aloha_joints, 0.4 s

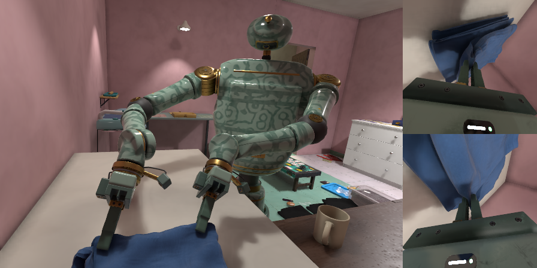R joints 60 48 -65 78 55 -52 122, 662 -353 930, 70 0 -71, 67 34 66, 7. L joints 68 -18 -88 51 34 -69 28, 587 -182 933, 74 -19 -64, 67 29 69, 7. Torso joints 369. Base. Camera 976 -157 1227, -97 -9 -22, -11 99 7
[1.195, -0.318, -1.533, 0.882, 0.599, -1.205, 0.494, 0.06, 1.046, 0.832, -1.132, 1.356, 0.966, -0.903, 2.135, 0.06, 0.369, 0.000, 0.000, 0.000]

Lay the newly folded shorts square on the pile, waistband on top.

[1.170, -0.327, -1.542, 0.894, 0.581, -1.239, 0.525, 0.05, 1.017, 0.863, -1.127, 1.376, 0.989, -0.852, 2.115, 0.05, 0.369, 0.000, 0.000, 0.000]
